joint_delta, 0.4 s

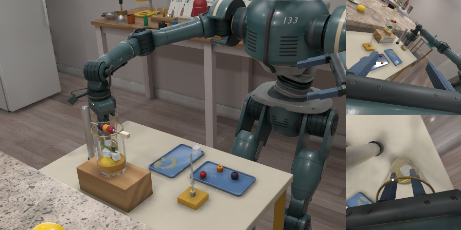R joints 79 42 -77 61 -100 90 40, 580 -347 72, 0 0 -100, -36 -93 0, 30. L joints 0 31 36 143 -79 80 1, 338 209 278, 53 -82 -20, -74 -57 37, 110. Torso joints 392. Base. Camera 1349 583 695, -69 -57 -44, -62 78 -6

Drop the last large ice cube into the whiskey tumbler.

R512503502505503514503500 L499500501500501500500500
